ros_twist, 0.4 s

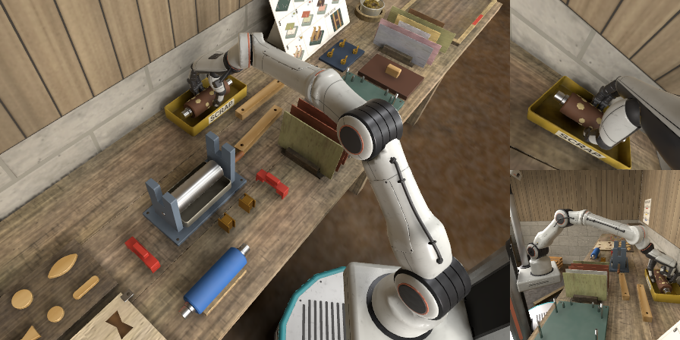R 637 -593 45, 6 -4 -100, 82 -57 7, 50, tips 22 32 176, 34 103 178, 9 103 178, -15 60 80, -31 60 72. Base. Camera 449 299 915, 1 -58 -82, -99 -9 5

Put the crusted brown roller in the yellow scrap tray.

twist: {linear: {x: 0.000, y: -0.001, z: -0.025}, angular: {x: 0.00, y: 0.00, z: 0.00}}
gripper: {position: 0.052}
thumb: {thumb_x: -0.005, thumb_y: -0.071, thumb_z: 0.018}
index: {index_x: 0.004, index_y: 0.040, index_z: 0.008}
middle: {middle_x: 0.001, middle_y: 0.039, middle_z: 0.011}
ring: {ring_x: 0.000, ring_y: 0.000, ring_z: 0.000}
little: {little_x: 0.000, little_y: 0.000, little_z: 0.000}
cmd_vel: {linear: {x: 0.000, y: 0.000}, angular: {z: 0.000}}
